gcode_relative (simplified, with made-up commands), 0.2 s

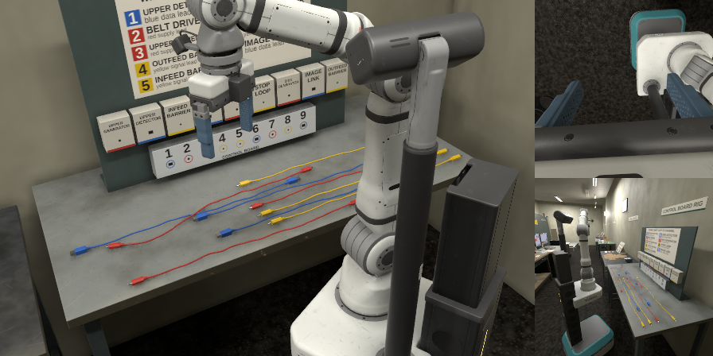R 209 273 504, 1 0 -100, 3 -100 0, 95. Base. Camera -336 871 936, 52 -66 -54, -81 -59 -6

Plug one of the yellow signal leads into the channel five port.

G91 G1 X19.6 Y-28.2 Z-16.9 A-0.1 B-1.4 C3.0 S59.5
